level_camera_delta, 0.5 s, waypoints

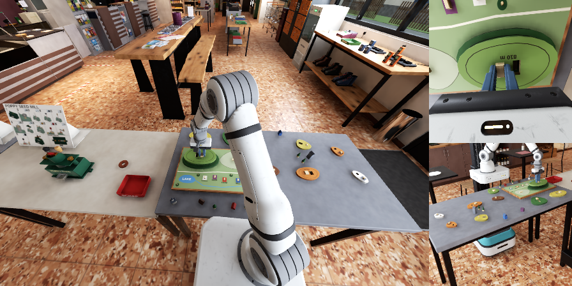R -74 670 516, 0 100 0, -100 0 6, 15. Base. Camera 746, 0 74 67, 100 0 0

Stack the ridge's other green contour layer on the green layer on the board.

R501512500500500500493 B500500500
